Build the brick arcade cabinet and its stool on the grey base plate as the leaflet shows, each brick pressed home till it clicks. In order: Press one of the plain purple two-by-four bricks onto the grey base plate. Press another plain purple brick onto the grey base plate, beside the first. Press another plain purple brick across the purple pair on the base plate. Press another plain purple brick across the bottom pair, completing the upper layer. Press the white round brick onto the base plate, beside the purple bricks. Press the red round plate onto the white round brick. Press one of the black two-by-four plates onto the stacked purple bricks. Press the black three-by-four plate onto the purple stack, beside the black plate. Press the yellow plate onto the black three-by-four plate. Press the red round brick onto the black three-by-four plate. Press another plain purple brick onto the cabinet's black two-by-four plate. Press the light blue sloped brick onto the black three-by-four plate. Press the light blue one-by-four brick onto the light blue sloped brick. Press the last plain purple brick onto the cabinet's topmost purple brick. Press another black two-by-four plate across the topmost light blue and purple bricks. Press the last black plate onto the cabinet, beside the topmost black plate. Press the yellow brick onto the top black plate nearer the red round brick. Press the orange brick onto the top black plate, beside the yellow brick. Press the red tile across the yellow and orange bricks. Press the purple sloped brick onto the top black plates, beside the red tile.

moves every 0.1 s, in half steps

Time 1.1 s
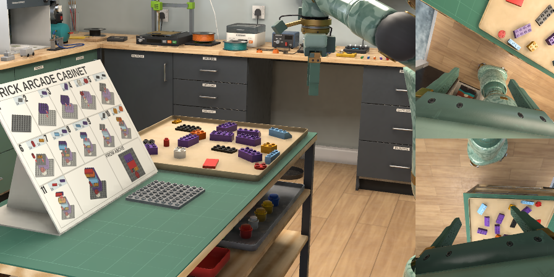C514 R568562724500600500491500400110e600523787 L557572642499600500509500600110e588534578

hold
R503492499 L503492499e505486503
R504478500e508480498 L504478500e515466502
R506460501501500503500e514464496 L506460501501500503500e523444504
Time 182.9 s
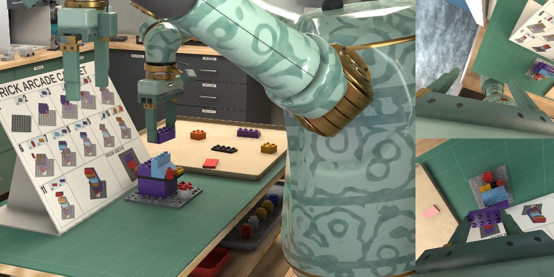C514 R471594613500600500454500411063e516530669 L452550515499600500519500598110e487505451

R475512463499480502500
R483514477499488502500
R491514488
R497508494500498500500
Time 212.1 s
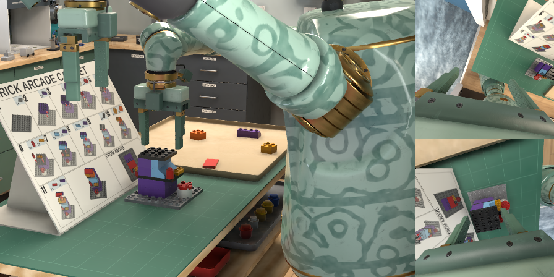C514 R473597611500600500593500463070e515545670 L452551515499600500519500598110e487505451

R551474564500504500500
R564488581500506500476
R571496589498506499500
R573500590499506497500
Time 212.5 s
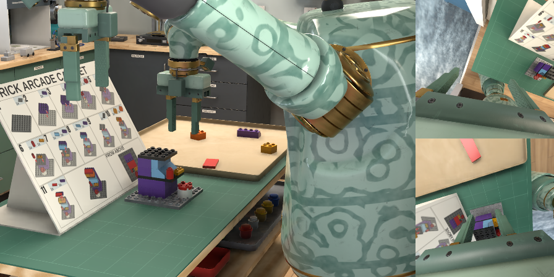C514 R486593627499600500591500459046e533544681 L453550515499600500519500598110e487505451

R573510590501506498500
R571520589501506498500
R570524587501506498500
R570524587501508498500
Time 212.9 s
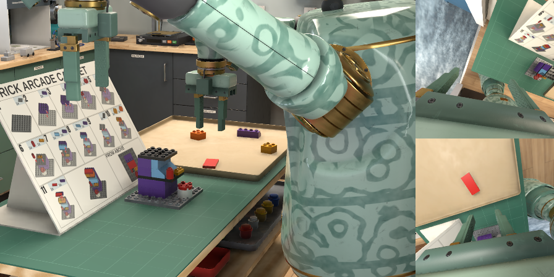C514 R501597646500600499590500455046e560545687 L453550515499600500519500598110e487505451

R569526588501508498500
R569526588500506500500
R569524588502506501500
R569524588503506499500e600502475
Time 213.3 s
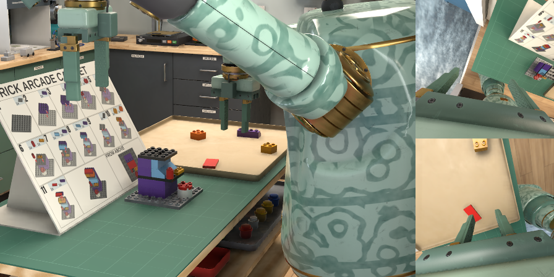C514 R515602664499600499587500451046e585544685 L453550515499600500519500598110e487505451

R569524588501506498500e584502470
R566524586501506498500
R561524582501508498500
R555524573
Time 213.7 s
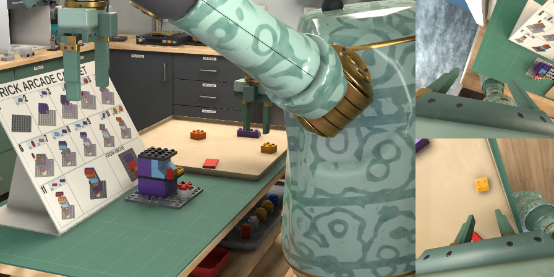C514 R529608683500600499585499447046e601544678 L453550515499600500519500598110e487505451

R545526558502504501500
R535526543502504501500
R521522528e507508495
R512518516
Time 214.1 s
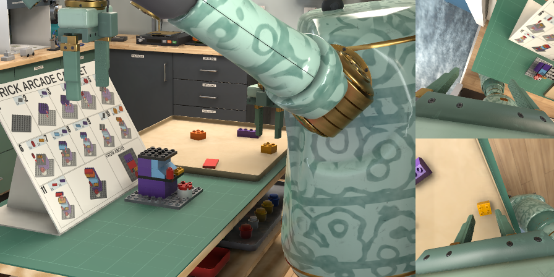C514 R537613693500600499583500445046e606544676 L453550515499600500519500598110e487505451

hold
hold
hold
hold
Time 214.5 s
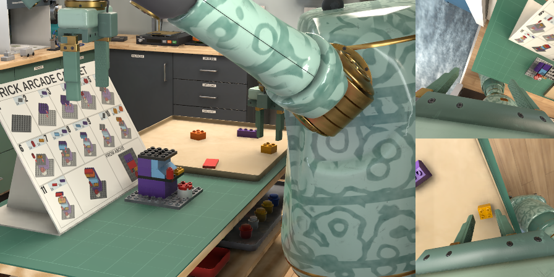C514 R537614693500600500583500445046e606544675 L453550515499600500519500598110e487505451

R502508497
R500518496498502499500
R500524496
R499524497
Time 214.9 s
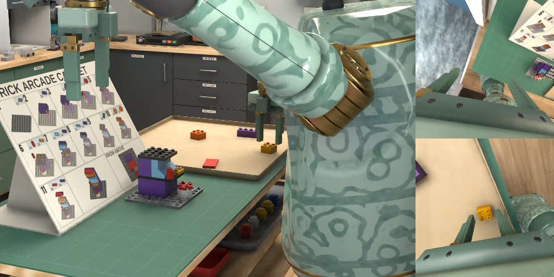C514 R537618693500600499583499444046e605545676 L453550515499600500519500598110e487505451

R501520498
R500514500
R500510500
hold
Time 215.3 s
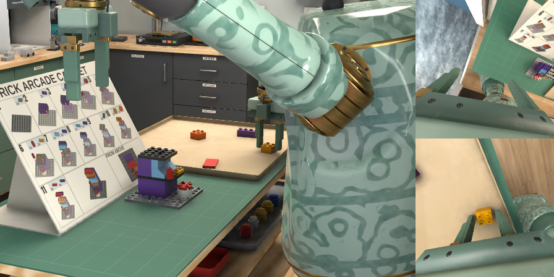C514 R537621693500600499583499444046e604545676 L453550515499600500519500598110e487505451

hold
R500500500500500500460
R500500500500500500460
R501500498500500500469
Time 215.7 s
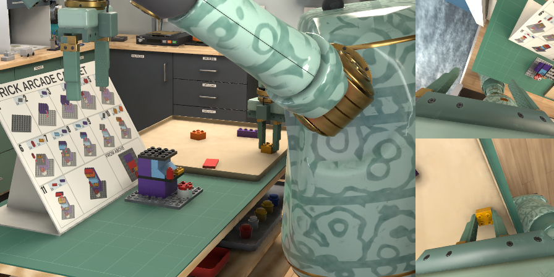C514 R537622693500600499583499444031e604545677 L453550515499600500519500598110e487505451

hold
R500496500
R500488500
R502478501
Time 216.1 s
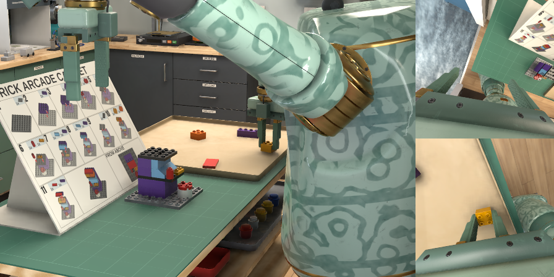C514 R537620693500600499583499444031e604545676 L452550515499600500519500598110e487505451

R502464501
R500454500
R500468500e510500494
hold
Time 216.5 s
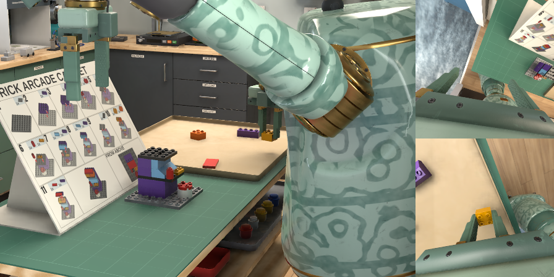C514 R537613693500600499583499444031e606544675 L453551515499600500519500598110e487505451

hold
hold
R495490493
R488480484
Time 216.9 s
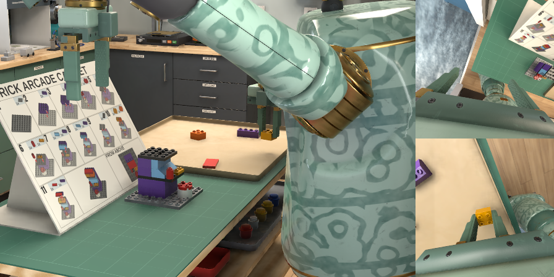C514 R537612692500600499583499444031e606544675 L453550515499600500519500598110e487505451

R479472469500498500500
R469470454500496500500
R455472437500494500500
R445474422500494500500
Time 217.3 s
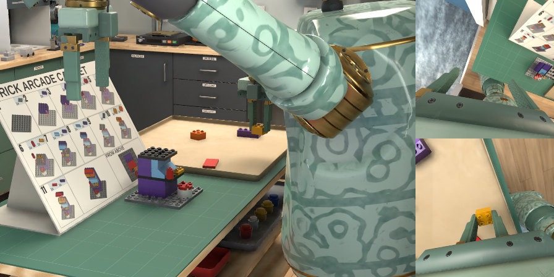C514 R529606681500600500585500447031e602543678 L453550515499600500519500598110e487505451

R441474418500494500500
R442476416497494501500
R442476416497494501500
R442476416
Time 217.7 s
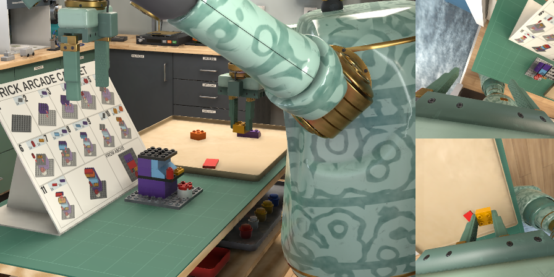C514 R516600663500600500587500450031e587544684 L453550515499600500519500598110e487505451

R442476416500494500500
R442476416500494500500
R441476415500494500500e388498510
R442476416497494501500e387490500
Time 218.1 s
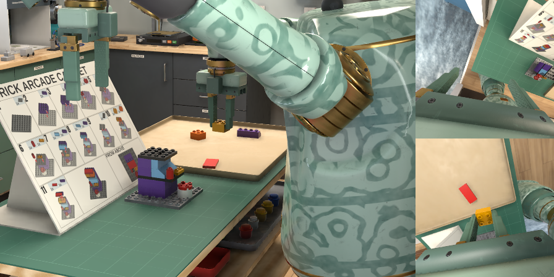C514 R503595645501600500589499454031e565545687 L452550515499600500519500598110e487505451

R442476416497494501500e388490491
R442478416500494500500e383490479
R442484416500494500500
R443494414499494502500
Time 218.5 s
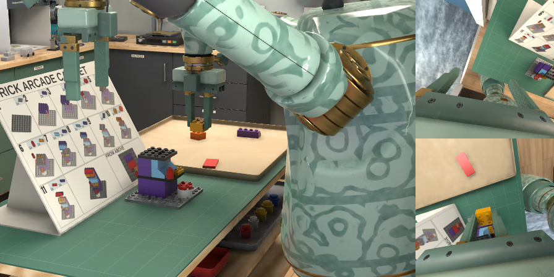C514 R491591627501600500591499458031e539543683 L453550515499600500519500598110e487505451

R442500413499494502500
R442500416499494502500
R448502422499494502500
R453506429499496502500
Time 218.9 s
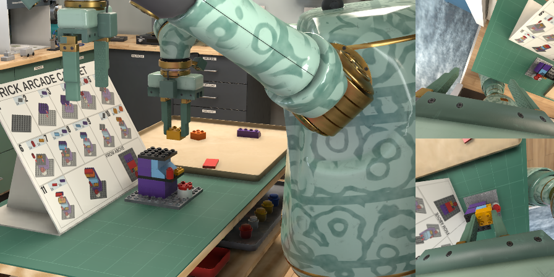C514 R479592609501600500592499461031e518543672 L452550515499600500519500598110e487505451

R461510443499496502500
R469514457
R481516473
R490514485
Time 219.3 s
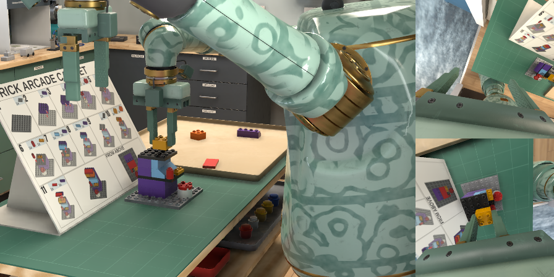C514 R474595601501600500593499463031e509545664 L452550515499600500519500598110e487505451

R497508494
hold
hold
hold
R500504500
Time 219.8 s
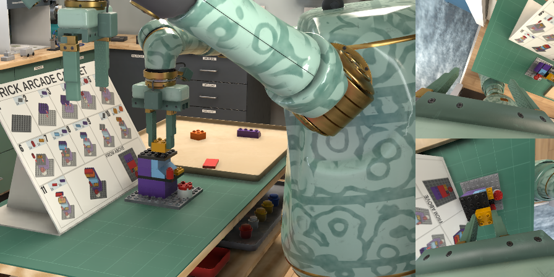C514 R473596600500600500593500463031e508546664 L452550515499600500519500598110e487505451

R500508500
R500508500
R502506501
R502506501
